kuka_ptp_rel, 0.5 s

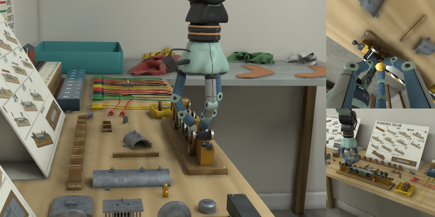R joints -27 18 117 -6 38 99, 361 194 80, 0 0 -100, 39 -92 0, 20, tips 0 -18 146, 16 7 146, -15 11 146. Torso joints 272. Base. Camera 340 1053 304, 10 -97 -23, -99 -11 3

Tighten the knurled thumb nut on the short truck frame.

PTP_REL {A1 0.06, A2 -0.05, A3 0.13, A4 -0.04, A5 -0.17, A6 12.73}
GRIP(5.1)
SET_thumb({thumb_x 0.0, thumb_y 4.8, thumb_z -2.7})
SET_index({index_x -7.2, index_y -2.2, index_z -3.8})
SET_middle({middle_x 5.1, middle_y -6.3, middle_z -4.5})
